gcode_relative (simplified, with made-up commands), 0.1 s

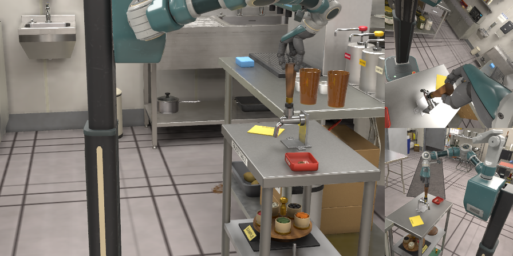R 504 -15 263, -1 -2 -100, -65 76 -1, 28, tips 14 24 124, 23 67 126, 7 67 125, -10 43 56, -22 42 51. Base. Camera 115 -1923 652, 4 95 -30, 100 -4 1

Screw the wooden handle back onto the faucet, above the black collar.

G91 G1 X-0.3 Y0.0 Z-0.1 A0.1 B-0.1 C-10.7 S12.3
